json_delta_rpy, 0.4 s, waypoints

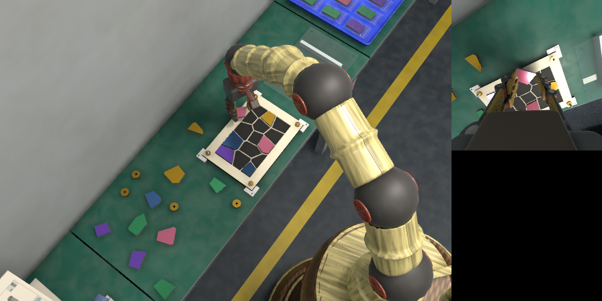R 554 -378 64, 0 0 -100, -62 -79 0, 44. Base. Camera 261 308 1520, 18 -34 -92, -92 -40 -3

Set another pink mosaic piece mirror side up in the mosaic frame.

{"arm": {"position": {"x": -24.5, "y": -8.2, "z": -9.3}, "rotation": {"roll": 0.2, "pitch": 0.0, "yaw": 38.4}, "grip": 0.31}, "base": {"forward": -0.4, "left": 0.5, "turn_left": 0.0}}
